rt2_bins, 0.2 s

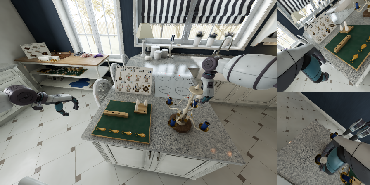R 736 -319 230, 42 6 -91, -89 -14 -42, 27, tips 21 35 152, 30 81 154, 6 83 154. L 427 559 199, 0 0 -100, -97 26 0, 40, tips 22 -28 153, 30 -89 155, 6 -88 155. Base. Head 13 40. Camera 128 18 697, 75 17 -64, 22 -98 0

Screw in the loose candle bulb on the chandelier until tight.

0 127 129 128 129 129 44 228 129 130 127 128 128 127 128 127 128 128 128 128 128 128 128 168 128 128 128 128 128 128 128 128 128 128 128 128 128 128
